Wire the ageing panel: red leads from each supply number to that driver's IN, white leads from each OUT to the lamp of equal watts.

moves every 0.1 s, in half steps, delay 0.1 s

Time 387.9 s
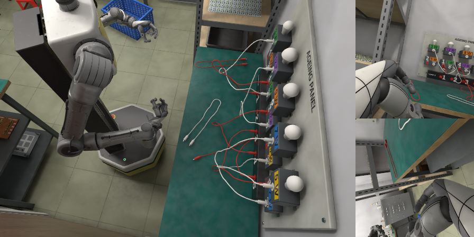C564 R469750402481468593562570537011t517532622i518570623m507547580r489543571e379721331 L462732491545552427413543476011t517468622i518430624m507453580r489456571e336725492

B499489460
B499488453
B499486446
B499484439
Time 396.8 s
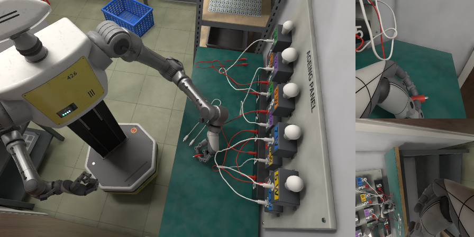C564 R401750300577468555558570458011t517532622i518570623m507547580r489543571e300721354 L521757329438573471457499590001t518462622i520439624m507452568r489454560e487722436

L507430531499482517500t501492497i501509495
L506446522498478520500t501490497i502510495e486498523
L506466513498474523500t501489496i502511494
L506478506499472524500t501488496i503512494
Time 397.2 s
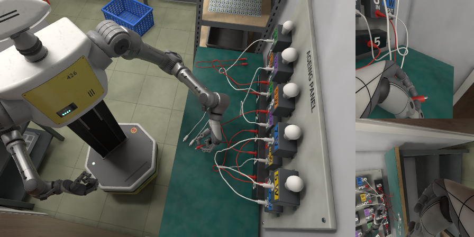C564 R400750300577468555558570458011t517532622i518570623m507547580r489543571e300721354 L523745334435566462446495584000t518462622i519439624m507452567r489454560e485721441

L507484503499470524500t500492497i501508496
L508482505498470523500t500495498i501506497
L506484506498470523500t500494498i500505497
L505484504498470523500t500494498
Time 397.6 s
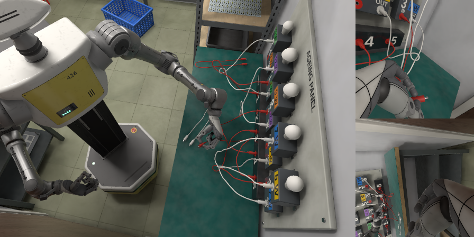C564 R401750300577468555558570458011t517532622i518570623m507547580r489543571e300721354 L524740335434554447431484570000t518462622i519440624m507452567r489454560e480723443

L504484502498472523500t500494498
L504484502496472524500t500494498
L505482504499470524500t500494498
L504484502499470524500t500494498
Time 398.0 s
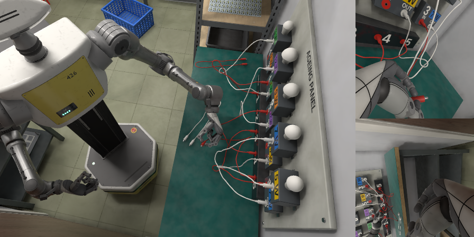C564 R400750300577468555558570458011t517532622i518570623m507547580r489543571e300721354 L527736335440540430420470552001t518462622i520439623m507452567r489454560e471727443

L504482502498470523500t500493498i501506497
L504482502498472523500t500494498e462522481
L504484502498472523500t499494498e465520477
L501484502498470523500t500493498
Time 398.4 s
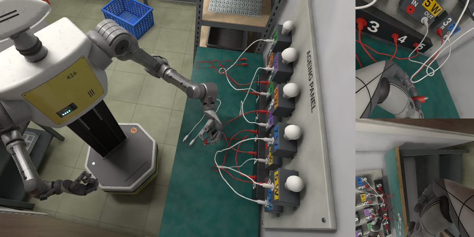C564 R400750300577468555558570458011t517532622i518570623m507547580r489543571e300721354 L528732335451529418417456534001t518462622i520439623m507452567r489454560e464731440

L502482503498470523500t499494498i500506498
L504482502499472524500t499494498
L503482501499472524500t499494498
L503482501498470523500t499494498i501506497
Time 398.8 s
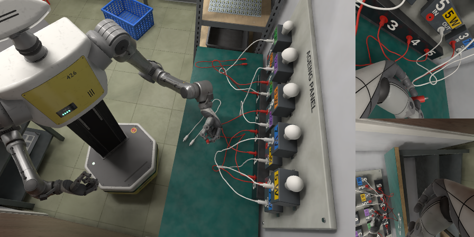C564 R400750300577468555558570458011t517532622i518570623m507547580r489543571e300721354 L530728335467520408421441516001t518462622i519439624m507452567r489454560e457735434

L503482501498470523500
L503482501498472523500t500493498i501507497
L503482501499472522500t501492497i502508496
L503482501500472523500t500494498i501506497
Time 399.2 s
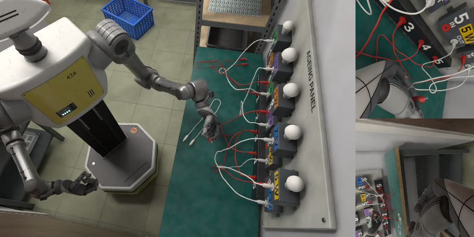C564 R400750300577468555558570458011t517532622i518570623m507547580r489543571e300721354 L532724335485514402430428500001t518462622i519439624m507452567r489454560e452738426

L502480499499470524500t501492497i502507496e500506477
L502480499498470523500t501491497i501509496e505504485
L503482501498472523500t501492498i501507497e507502481
L503480501499472524500t501494498i501506497e515500486
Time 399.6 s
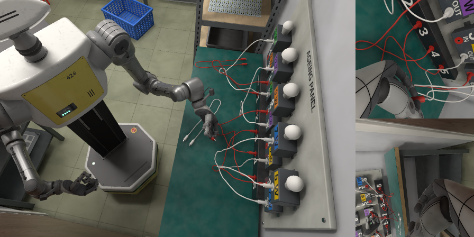C564 R400750300577468555558570458011t517532622i518570623m507547580r489543571e300721354 L533720335505512401446417487000t518462622i519440624m507452567r489454560e452739421

L502480499499472524500i501506497e517500478
L505482497498472523500e512504459
L516482495498472520500t501493498i501507497
L529486494498476520500t501491497i502508496
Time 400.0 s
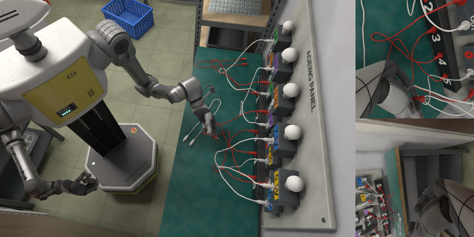C564 R400750300577468555558570458011t517532622i518570623m507547580r489543571e300721354 L535716335522513403463410479000t518462622i519439624m507452567r489454560e455740416

L552494489499480517500t501490497i502509496
L572498486500482514500t501494498i501506497
L580500486500484512500t501493498i501507497
L584500483500486512500t501492497i501508496e564480463
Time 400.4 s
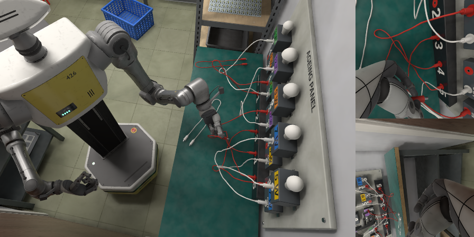C564 R400750300577468555558570458011t517532622i518570623m507547580r489543571e300721354 L546715333536516408479405475000t518462622i520439624m507452567r489454560e464738405

L584500483500484512500t501490496i501510495e562478459
L584500483499484510500t501489496i501511494e555476447
L579500484499484510500t501488496i502512494
L573500485499486510500t501487495i502513493
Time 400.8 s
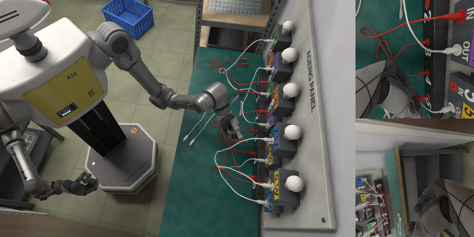C564 R400750300577468555558570458011t517532622i518570623m507547580r489543571e300721354 L568716329545520413492404474000t518462622i519440624m507452567r489454560e480732392

L555500490500490507500t501487495
L535498495500494504500t501487495
L514498500501496502500t501487495
Lt501490497i502509496
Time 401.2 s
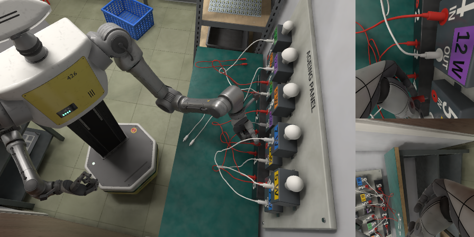C564 R401750300577468555558570458011t517532622i518570623m507547580r489543571e300721354 L579716327549522416498403474000t518462622i519440624m507452567r489454560e486728388

Lt500494498i501506498
Lt500494498
Lt500494498i501506497
Lt500494498
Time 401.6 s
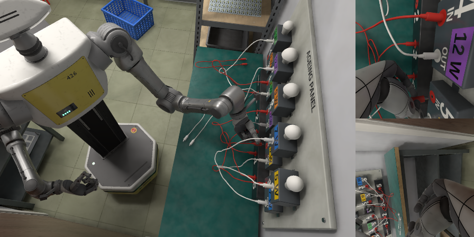C564 R400750300577468555558570458011t517532622i518570623m507547580r489543571e300721354 L579716327550522416498404474000t518462623i519439624m507452567r489454560e486728388

L502498499501502502500
L503500498500504504500
L506500499500504504500
L507500500500504504500
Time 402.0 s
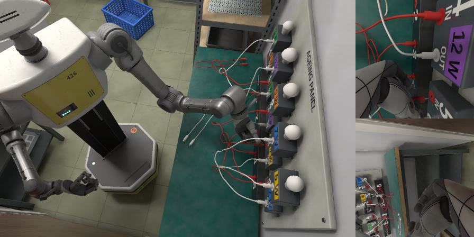C564 R400750300577468555558570458011t517532622i518570623m507547580r489543571e300721354 L580717326548523415500404473000t518462623i519439624m507452567r489454560e488727388

L509498499
L509496499
L507498500
L504498500
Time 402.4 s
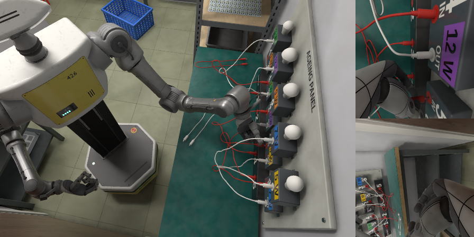C564 R400750300577468555558570458011t517532622i518570623m507547580r489543571e300721354 L582717326546524415501404473000t518462623i519439624m507452567r489454560e489726388

hold
Lt500494498
Lt500492497i501508496
Lt500491497i502509496
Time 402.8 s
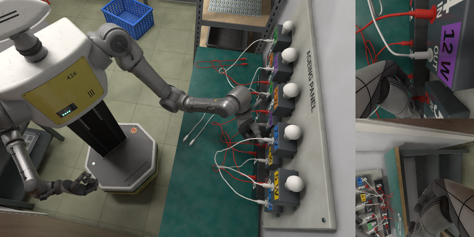C564 R400750300577468555558570458011t517532622i518570623m507547580r489543571e300721354 L582717326546524415501404473000t518462622i519439624m507452567r489454560e490726387

Lt501487495i503513493m500500501
Lt502477490i505522487m500500502r500500501
Lt505466481i507531476
L501498502t505464479i507532474
L503500501t504467482i506529478m500500499r500500499
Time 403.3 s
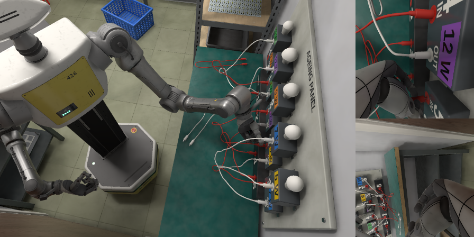C564 R400750300577468555558570458011t517532622i518570623m507547580r489543571e300721354 L582717326546524415501404473000t518462622i519441623m507452569r489454561e490726387

L507500500t503473486i505525483m500499497r500499498
L512500500t503473487m500499498
L515500498t504469484i506527480
L517498497t505466481i507530477
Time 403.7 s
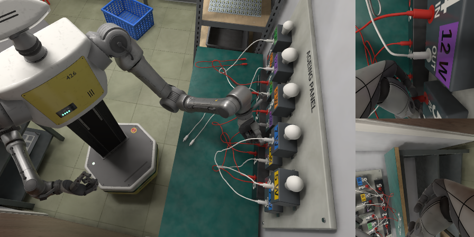C564 R400750300577468555558570458011t517532622i518570623m507547580r489543571e300721354 L583717325546524415501404473000t518462622i520441623m507451567r489453559e491725387

L517498497t505463479i507532474r500500501
L515500498t505463478
L515500498t505464479i508532474
Lt505464479
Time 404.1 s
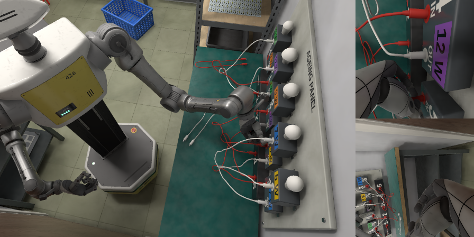C564 R400750300577468555558570458011t517532622i518570623m507547580r489543571e300721354 L584717325546524414501404473000t518461622i519440623m507451567r489453560e492724387

Lt505464479
Lt505464479
Lt503472486i506526482
Lt501490496i502510495
L512500500t500501500i500500501
L507500500i500499500
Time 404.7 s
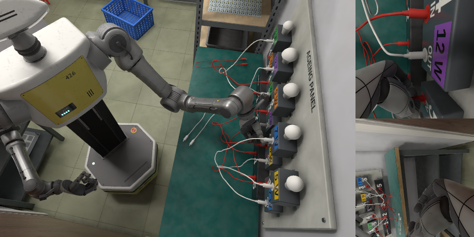C564 R400750300577468555558570458011t517532622i518570623m507547580r489543571e300721354 L585717325546524415501404473000t518461622i519440623m507451567r489453560e492724387

L499498498t500501500i500499500
L488496503i500498500
L479494508t500502500i500496500
L466490521501502497500t499506500i499492500m500501504r500502503e484514519
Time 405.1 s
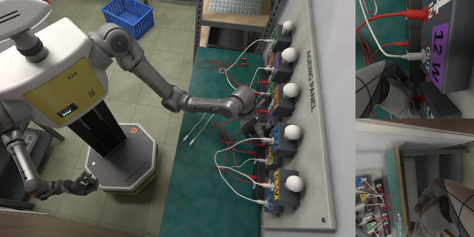C564 R401750300577468555558570458011t517532622i518570623m507547580r489543571e300721354 L585717326546524415501404473003t517463622i519438623m507451567r489453560e492725387

L452488529m500501506r500503507e475520527
L433486532501504497500t500503500m500501506r500503507
L414484528501508494500m499500506r500502507
L403482525502510492500m499500506
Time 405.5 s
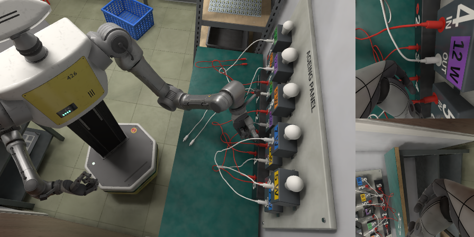C564 R400750300577468555558570458011t517532622i518570623m507547580r489543571e300721354 L575715331545524414499404473011t517469622i518431623m507452572r489456566e486729391

L397480524502510492500m500501506r500500503e442528531
L396480522502512492500m500501504e444526539
L400486522503514489500m500500502r500500501e452522551
L422496518503518486500m500500501e456518555
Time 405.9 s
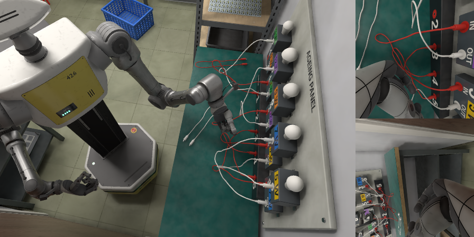C564 R400750300577468555558570458011t517532622i518570623m507547580r489543571e300721354 L550710337540523411490405471010t517468622i518430623m507453579r489456571e470736401

L444506516506524482500
L463516513506528480500
L477522512507528477500
L481522512506530475500
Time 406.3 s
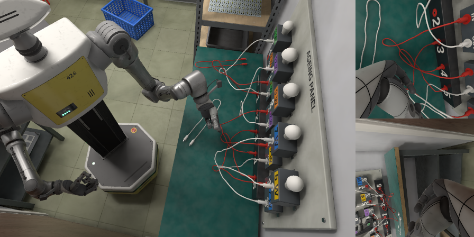C564 R400750300577468555558570458011t517532622i518570623m507547580r489543571e300721354 L539713340527522406471409470010t517468622i518430623m507453580r489457571e463738413

L481522512506530475500
L481522512506528475500
L481522512506528475500e485486575
L481522512509528476500e490480579
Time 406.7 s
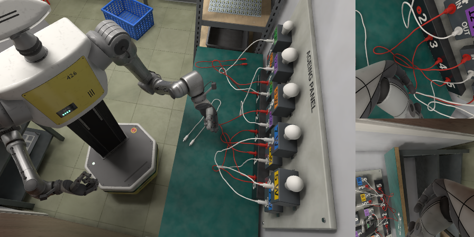C564 R400750300577468555558570458011t517532622i518570623m507547580r489543571e300721354 L535718341511523403449418475010t517468622i518430623m507453580r489457571e458737428

L480524510509528476500e489482566
L482522509506528475500
L482522509506528475500
L482522509506528475500
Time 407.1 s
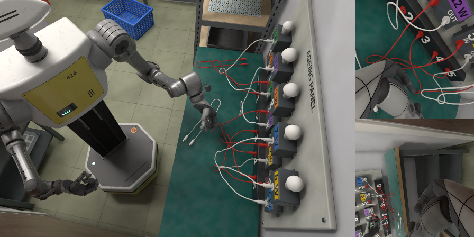C564 R400750300577468555558570458011t517532622i518570623m507547580r489543571e300721354 L531723343497528404432429482010t517468622i518430623m507453580r489457571e456734438

L482522509507528477500
L482520509509528476500
L481520507508528474500
L479522508506528475500
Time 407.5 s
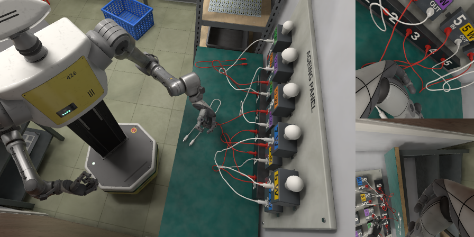C564 R400750300577468555558570458011t517532622i518570623m507547580r489543571e300721354 L526728345482535408417444495010t517468622i518430623m507453580r489457571e455730448

L479522508507528477500
L482522509507528477500
L481520507506528475500
L480520505509528476500
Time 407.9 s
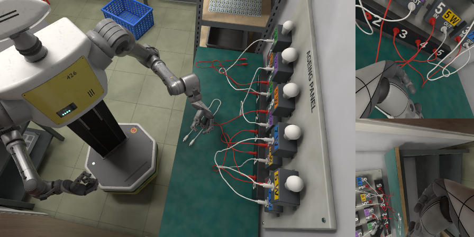C564 R400750300577468555558570458011t517532622i518570623m507547580r489543571e300721354 L522733347470544415409460511010t517468622i518430623m507453580r489457571e456724457

L480520505509528476500
L481520507506528475500
L479520508506528475500
L478520506509530476500
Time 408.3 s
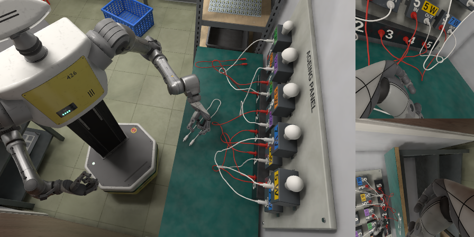C564 R400750300577468555558570458011t517532622i518570623m507547580r489543571e300721354 L517739349462557427408479532010t517468622i518430623m507453580r489457571e460717466

L480522505509528476500
L483526511507526477500
L484530517505526478500
L491540531506524480500
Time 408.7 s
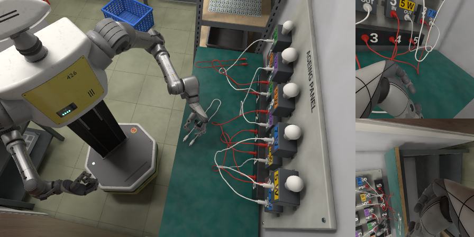C564 R400750300577468555558570458011t517532622i518570623m507547580r489543571e300721354 L513744351459567437413491548010t517468622i518430623m507453580r489457571e464712470

L501546544507520484500
L504540540504512491500
L503528528501506494500
L501514513501504497500
